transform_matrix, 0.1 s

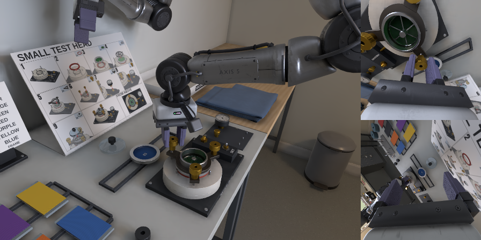R 375 43 315, 3 54 -84, 37 -79 -50, 94. L 142 259 108, 0 0 -100, 99 14 0, 26. Base. Camera 204 797 464, -13 -87 -49, -99 11 6
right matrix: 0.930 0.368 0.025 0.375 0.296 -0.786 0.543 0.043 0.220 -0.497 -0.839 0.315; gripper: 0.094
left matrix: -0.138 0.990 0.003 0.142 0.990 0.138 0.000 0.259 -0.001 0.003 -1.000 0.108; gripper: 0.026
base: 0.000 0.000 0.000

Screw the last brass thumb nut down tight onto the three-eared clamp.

right matrix: 0.930 0.368 0.025 0.375 0.296 -0.786 0.543 0.042 0.220 -0.497 -0.839 0.315
left matrix: -0.137 0.991 0.004 0.142 0.991 0.137 -0.001 0.259 -0.002 0.004 -1.000 0.104; gripper: 0.015
